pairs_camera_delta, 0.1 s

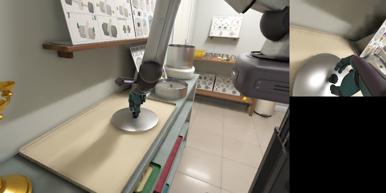R -42 63 726, -4 92 40, -34 -38 86, 39, tips 15 20 124, 24 74 125, 7 74 125, -10 40 66, -22 39 59. Base. Camera 400, 4 -92 -40

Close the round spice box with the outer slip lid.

position x=+0 y=+12 z=+5 rotation rx=+0.0 ry=+0.0 rz=+0.1 grip=+1 thumb thumb_x=+0 thumb_y=+0 thumb_z=+0 index index_x=+0 index_y=+0 index_z=+0 middle middle_x=+0 middle_y=+0 middle_z=+0 ring ring_x=+0 ring_y=+0 ring_z=+0 little little_x=+0 little_y=+0 little_z=+0 | base forward=+0 left=+0 turn_left=+0.0
